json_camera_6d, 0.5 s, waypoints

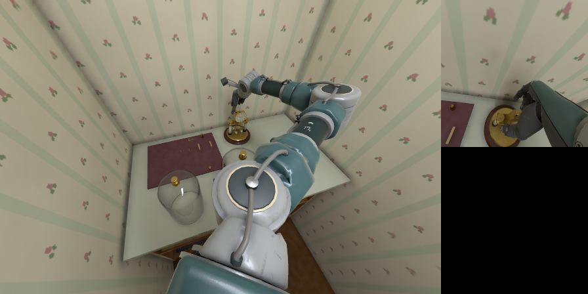R 68 -217 812, -21 65 73, 4 -74 67, 38, tips 15 10 125, 15 83 125, 6 43 74, -10 40 66, -21 39 59. Base. Head -73 49. Camera 702, 0 -66 -75
{"arm": {"position": [0.068, -0.217, 0.812], "rotation": [-0.977, -0.170, -0.131, 0.040, -0.743, 0.668], "gripper": 0.038, "thumb": [0.015, 0.010, 0.125], "index": [0.015, 0.083, 0.125], "middle": [0.006, 0.043, 0.074], "ring": [-0.010, 0.040, 0.066], "little": [-0.021, 0.039, 0.059]}, "base": [0.000, 0.000, 0.000], "head": [-1.266, 0.850]}

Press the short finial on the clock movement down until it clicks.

{"arm": {"position": [0.061, -0.206, 0.820], "rotation": [-0.979, -0.159, -0.125, 0.032, -0.733, 0.680], "gripper": 0.038, "thumb": [0.015, 0.010, 0.125], "index": [0.015, 0.084, 0.125], "middle": [0.006, 0.043, 0.074], "ring": [-0.010, 0.041, 0.066], "little": [-0.021, 0.039, 0.059]}, "base": [0.000, 0.000, -0.001], "head": [-1.259, 0.849]}
